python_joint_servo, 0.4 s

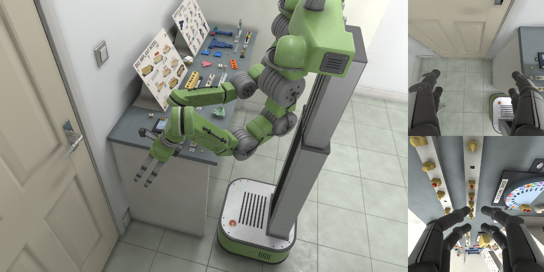R joints -39 9 46 42 93 148 146, 478 -14 75, 5 -50 -87, 100 9 0, 18, tips 19 -17 147, 18 17 147, -18 17 147, -18 -17 147. L joints 47 -11 75 76 128 165 163, 443 460 298, 46 0 -89, 0 -100 0, 126, tips 18 74 147, 18 -74 147, -18 -74 147, -18 74 147. Torso joints 734. Base. Camera 134 1037 1085, 16 -68 -71, -97 -26 3
right.servo_j([-0.673, 0.157, 0.811, 0.741, 1.615, 2.591, 2.540])
right.gripper.move(0.018)
right.move_thumb(0.019, -0.017, 0.147)
right.move_index(0.018, 0.017, 0.147)
right.move_middle(-0.018, 0.017, 0.147)
right.move_ring(-0.018, -0.017, 0.147)
left.servo_j([0.817, -0.200, 1.311, 1.328, 2.228, 2.873, 2.840])
left.gripper.move(0.126)
left.move_thumb(0.018, 0.074, 0.147)
left.move_index(0.018, -0.074, 0.147)
left.move_middle(-0.018, -0.074, 0.147)
left.move_ring(-0.018, 0.074, 0.147)
torso.move(0.734)
base.move(0.000, 0.000, 0.000)

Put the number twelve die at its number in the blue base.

right.servo_j([-0.674, 0.207, 0.682, 0.766, 1.663, 2.568, 2.668])
right.move_ring(-0.018, -0.016, 0.147)
left.servo_j([0.817, -0.200, 1.313, 1.326, 2.228, 2.874, 2.839])
